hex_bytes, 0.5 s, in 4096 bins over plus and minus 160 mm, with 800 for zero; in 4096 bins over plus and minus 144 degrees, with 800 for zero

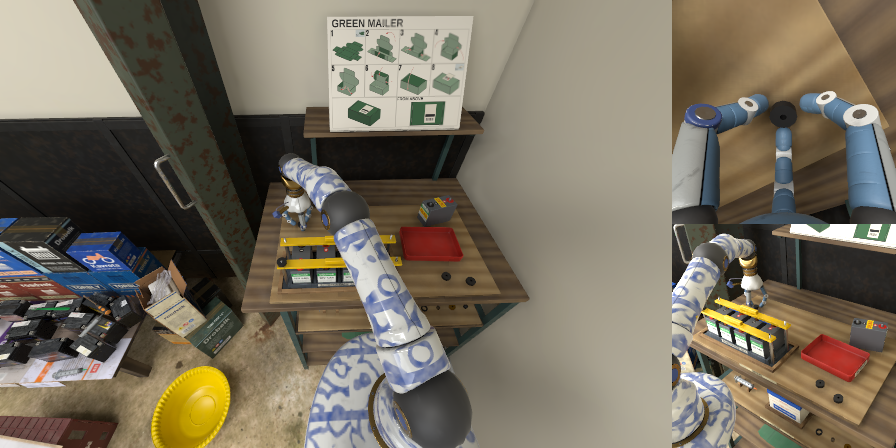R -132 671 613, 1 100 0, -35 1 93, 36, tips 0 -26 146, 23 13 146, -23 13 147. Base. Camera 1548, 0 74 67, 100 0 0

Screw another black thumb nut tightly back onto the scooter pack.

800800800800800800D8A8008687FC7AE7D380785A7D3801800800800
